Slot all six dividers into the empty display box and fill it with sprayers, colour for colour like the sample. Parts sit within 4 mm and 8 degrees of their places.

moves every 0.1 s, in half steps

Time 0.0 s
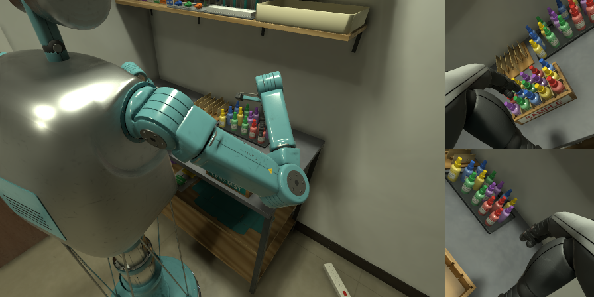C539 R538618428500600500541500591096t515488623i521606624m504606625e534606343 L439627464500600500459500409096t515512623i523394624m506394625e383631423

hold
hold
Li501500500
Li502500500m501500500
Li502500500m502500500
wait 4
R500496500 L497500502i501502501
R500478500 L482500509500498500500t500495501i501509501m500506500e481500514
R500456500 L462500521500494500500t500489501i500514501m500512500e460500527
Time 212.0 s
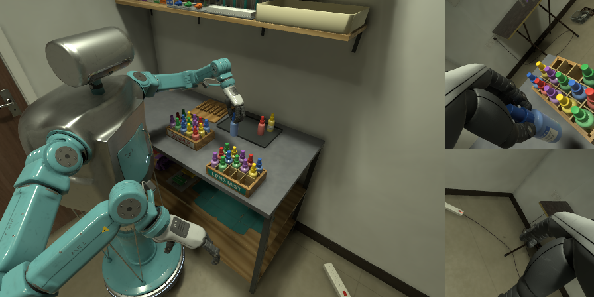C539 R480642323500600500599500486096t515488623i521606624m504606625e399622289 L512637466503600497439504580015t515468624i524438625m506437625e458623537

L485500370500550500500
L485500373499544498500
L486502382497536499500
L488504397497528499500
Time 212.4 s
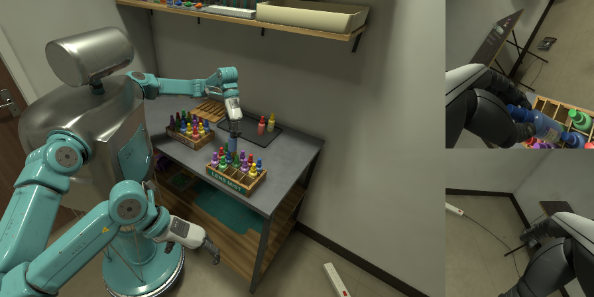C539 R480642322500600500599500486096t515488623i521606624m504606625e399622289 L510637440502600496469504595015t515468624i524438625m506438625e472626518

L492504430500518500500
L495504461500510500500
L498502485
L500500496
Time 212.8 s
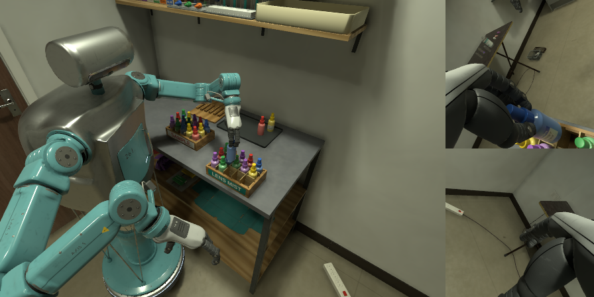C539 R480642322500600500599500486096t515488623i521606624m504606625e399622289 L508638429501600496478504597015t515468624i524438625m506438625e476627510

hold
hold
L500518500
L500540500
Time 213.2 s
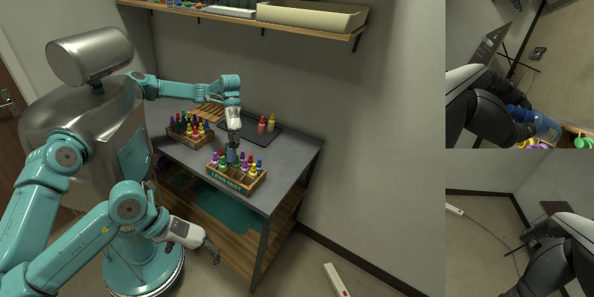C539 R480642322500600500599500486096t515488623i521606624m504606625e399622289 L508640429501600496477504597015t515468624i524438625m506438625e476627510

L500562500502500499500
L500570500
L498562501
L498548501
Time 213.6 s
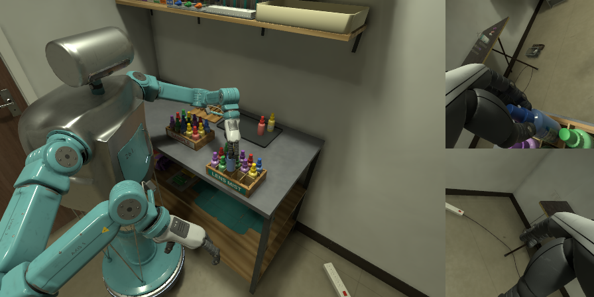C539 R480642322500600500599500486096t515488623i521606624m504606625e399622289 L508653429502600497477504597015t515468624i524438625m506438625e472634512

L500544500
L500546500
L500552500e487518510
L500554500
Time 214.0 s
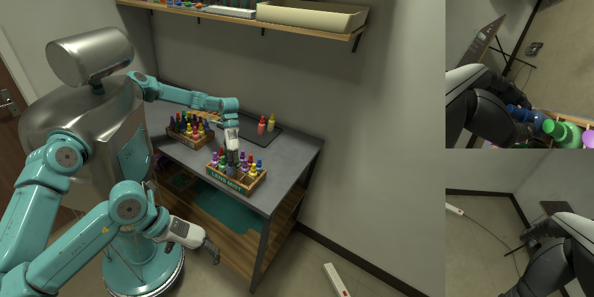C539 R480642322500600500599500486096t515488623i521606624m504606625e399622289 L508664429502600497477504597015t515468624i524438625m506438625e470638513

L500544500
L500528500
L500512500
hold
